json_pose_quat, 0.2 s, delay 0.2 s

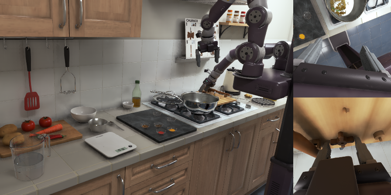R 692 -337 78, 52 2 -86, -4 100 0, 63. L 318 158 393, 9 -32 -94, -49 -84 23, 94. Base. Camera -563 1348 603, 72 -63 -29, -64 -77 6
{"right": {"position": [0.692, -0.337, 0.078], "rotation": [0.269, -0.019, 0.963, 0.006], "gripper": 0.063}, "left": {"position": [0.318, 0.158, 0.393], "rotation": [0.144, 0.955, -0.245, 0.086], "gripper": 0.094}, "base": [0.000, 0.000, 0.000]}

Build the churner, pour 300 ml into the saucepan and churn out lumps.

{"right": {"position": [0.692, -0.336, 0.079], "gripper": 0.046}, "left": {"rotation": [0.144, 0.955, -0.245, 0.087]}}
